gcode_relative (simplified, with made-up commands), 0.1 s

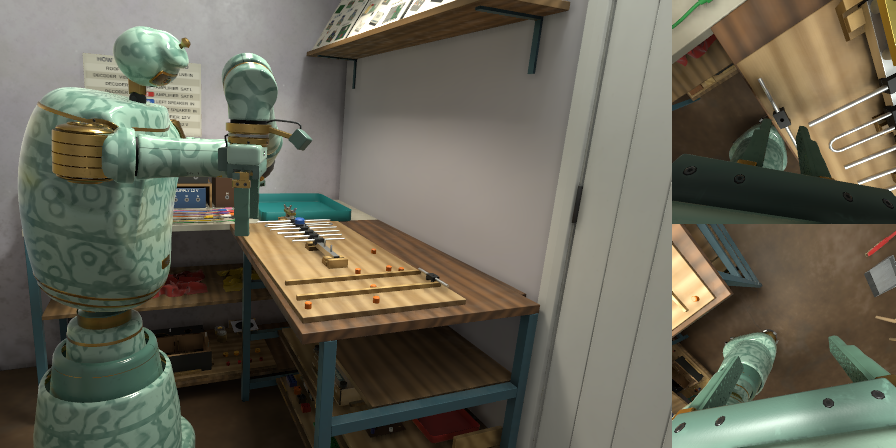R 412 -390 271, 0 0 -100, 0 -100 0, 110. L 289 533 110, 0 0 -100, 91 -40 0, 33. Base. Camera 510 -1118 440, 6 97 -23, 100 -5 6

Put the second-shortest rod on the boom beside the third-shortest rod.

T2 G91 G1 X-2.0 Y1.2 Z-5.1 A0.0 B0.3 C7.1 S35.9
